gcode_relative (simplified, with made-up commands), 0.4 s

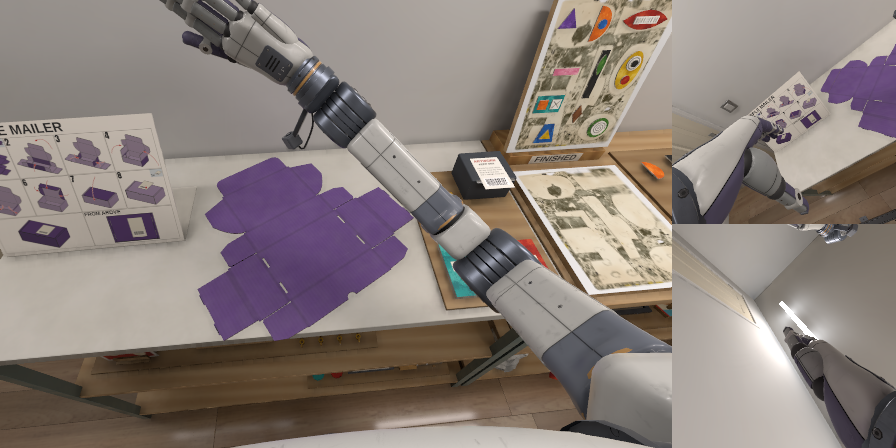R 647 88 1352, 84 33 42, -51 73 46, 28, tips 55 104 74, 26 140 102, 5 153 102, -18 145 97, -39 121 88. L 323 471 1284, 0 0 -100, -100 0 0, 96, tips 15 12 123, 21 -106 124, 4 -106 125, -13 -107 122, -28 -104 102. Base. Head -6 52. Camera 125 -7 1502, 61 -6 -79, -10 -100 0

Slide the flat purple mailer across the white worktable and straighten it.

T1 G91 G1 X48.8 Y-87.2 Z-130.3 A23.9 B36.5 C9.9 S27.7
T1 M100 (little) 0.4 -3.0 2.7
